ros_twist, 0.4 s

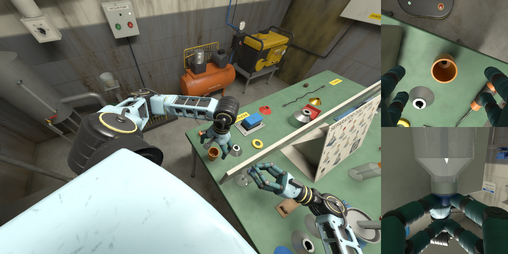R 389 -3 161, -25 97 0, -97 -25 0, 10, tips 18 -12 131, 19 13 132, -19 7 130, -19 -7 130. L 361 172 144, 0 0 -100, -9 100 0, 95, tips 19 56 131, 19 -55 131, -19 -55 131, -19 55 131. Base. Camera 104 54 640, 41 43 -80, 73 -69 0

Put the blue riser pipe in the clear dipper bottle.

right_twist: {linear: {x: 0.000, y: 0.000, z: 0.000}, angular: {x: 0.00, y: 0.00, z: 0.00}}
right_gripper: {position: 0.067}
right_thumb: {thumb_x: 0.000, thumb_y: -0.081, thumb_z: 0.001}
right_index: {index_x: 0.000, index_y: 0.079, index_z: -0.002}
right_middle: {middle_x: 0.000, middle_y: 0.090, middle_z: 0.004}
right_ring: {ring_x: 0.000, ring_y: -0.089, ring_z: 0.003}
left_twist: {linear: {x: 0.000, y: 0.000, z: 0.000}, angular: {x: 0.00, y: 0.00, z: 0.00}}
left_gripper: {position: 0.095}
left_thumb: {thumb_x: 0.000, thumb_y: 0.000, thumb_z: 0.000}
left_index: {index_x: 0.000, index_y: 0.000, index_z: 0.000}
left_middle: {middle_x: 0.000, middle_y: 0.000, middle_z: 0.000}
left_ring: {ring_x: 0.000, ring_y: 0.000, ring_z: 0.000}
cmd_vel: {linear: {x: 0.000, y: 0.000}, angular: {z: 0.000}}
